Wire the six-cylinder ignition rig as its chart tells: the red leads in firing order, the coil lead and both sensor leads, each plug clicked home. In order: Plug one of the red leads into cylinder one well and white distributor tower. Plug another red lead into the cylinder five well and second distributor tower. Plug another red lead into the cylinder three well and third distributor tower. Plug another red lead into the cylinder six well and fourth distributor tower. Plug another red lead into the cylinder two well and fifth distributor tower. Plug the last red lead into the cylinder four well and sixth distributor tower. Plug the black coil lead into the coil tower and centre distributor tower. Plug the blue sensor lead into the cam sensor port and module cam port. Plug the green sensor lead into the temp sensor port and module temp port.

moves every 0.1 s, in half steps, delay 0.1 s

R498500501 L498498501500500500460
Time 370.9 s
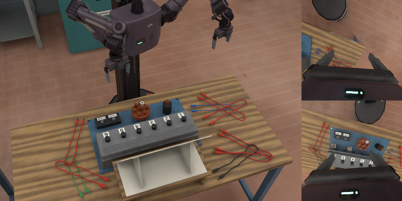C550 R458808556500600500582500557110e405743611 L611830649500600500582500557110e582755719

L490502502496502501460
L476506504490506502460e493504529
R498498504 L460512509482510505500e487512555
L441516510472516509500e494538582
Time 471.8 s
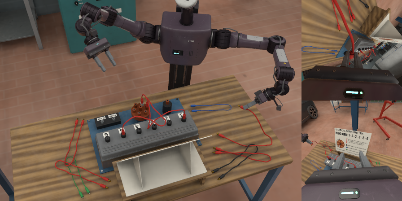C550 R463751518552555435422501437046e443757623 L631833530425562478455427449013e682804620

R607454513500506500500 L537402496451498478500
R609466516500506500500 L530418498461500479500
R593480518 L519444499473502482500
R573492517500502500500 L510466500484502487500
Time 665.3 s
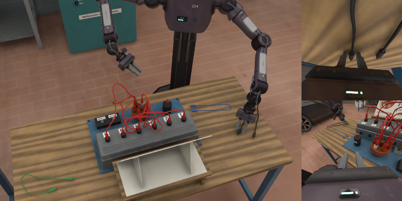C550 R484855611576545452447500416023e430770703 L634899532473585454585500448030e666811632

hold
hold
hold
hold
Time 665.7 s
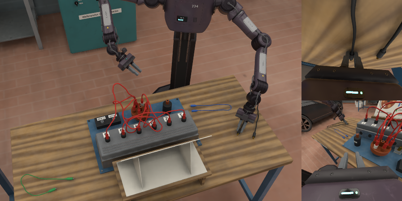C550 R484855611576545452446500416023e430770703 L634899533472585455585500448014e666811632

hold
hold
R514494510504502499523 L503490500
R529488517510504500500 L501478502
R550482523516504501500 L500458503499502498500
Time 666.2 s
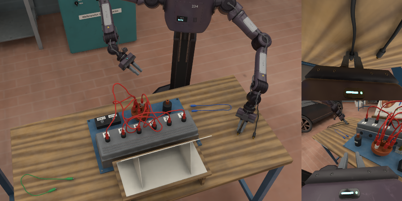C550 R487854612575547453445504416023e430768704 L634897532473585455585500448014e667810633

R574478526521506502500 L496442508499506496500
R596480516526506506500 L486424515499516491500
R611484505527506508500 L474412523498526487500
R616490487524504513500 L463406531498538480500
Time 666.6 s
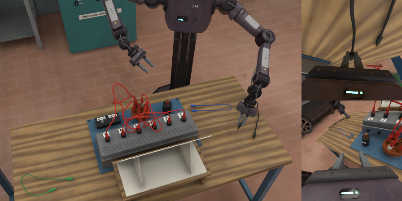C550 R508850615571558459441517421046e430769702 L631882536473586457579494439014e672803635

R614496471519502516500 L453402538499548474500
R608502456511502516500 L449398543499552471500
R605508444507502517500e527606354 L448398544498554470500
R602512436504502519500e551594342 L452402543497552471500
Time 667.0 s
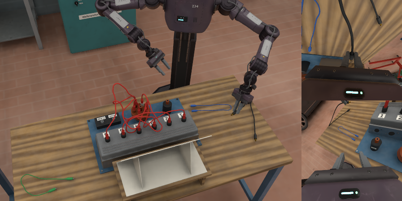C550 R535852604561571465437517424046e431792677 L619857545478591465542477413014e674795633

R600514430501502519500 L454406542498550472500e487456468
R597516425497500517500 L457410540499548474500e484444463
R591518424494500516500 L459412539497546475500e482436464
R576516434493500515500 L461418535498542477500e478430464
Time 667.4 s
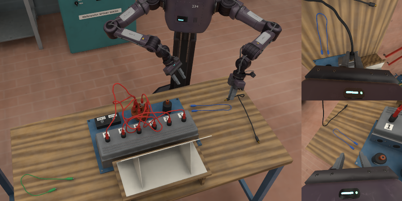C550 R556856586551578463435507424046e449805647 L610839553484594469505470405014e672784627

R561514445494500512500 L463420531498540477500
R542510459493500507500 L463418531498542477500e475394478
R528508473495500503500 L462416534498542477500e468382486
R512504486497502502500 L462406534497544475500e459378494
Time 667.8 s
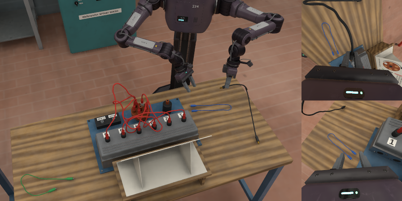C550 R565858578547579460435500424046e462807636 L602821559492596472469471409014e667762623

R502500496 L461398535498548472500e450378501
R498498501500500500500 L462396534497548471500e442382511
L461400532496548473500e439392521
L465408530497544475500e441406527
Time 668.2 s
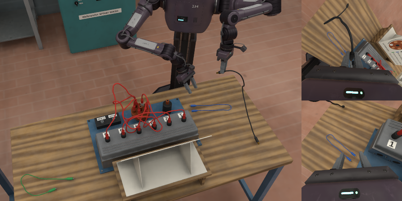C550 R564858577546579460435500424046e463807635 L595802566500596471437478426014e656737626

L468416527497540478500e443420530
L471426525498536480500e446430535
L473432521497532482500e447434539
L475438520497530482500e449440543
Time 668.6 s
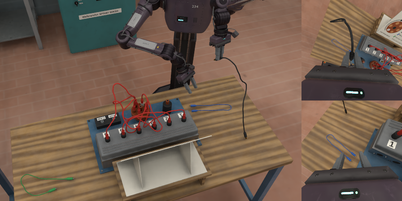C550 R565858577547579460435500424046e463807635 L588783571508594468415490449014e645720635

R500500503 L478442520499528484500e450446547
L481456518498524487500e457460540
L483472514498520490500
L488496511499516491500
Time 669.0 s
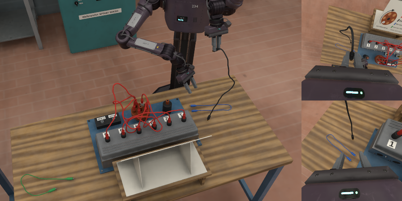C550 R564858578547579460435500424046e463807635 L584775574511593465406498465014e637711643

L493524507498512494500
L496546505
L498556504500502500500
L501550504
